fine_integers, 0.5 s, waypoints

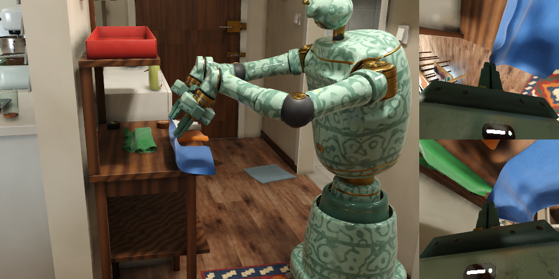R 687 -119 904, 58 15 -80, -70 59 -40, 2. L 694 102 907, 59 -6 -81, -81 -1 -59, 2. Base. Camera 848 1419 1324, -18 -93 -31, -98 19 0
68700,-11868,90425,-11865,22132,-1947,187,69436,10239,90728,-18690,18917,-6663,188,0,0,0

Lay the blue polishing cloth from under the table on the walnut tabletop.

66901,-11850,90438,-12581,21137,-2579,0,67276,10335,90833,-18250,18497,-7176,0,-3,-9,-4
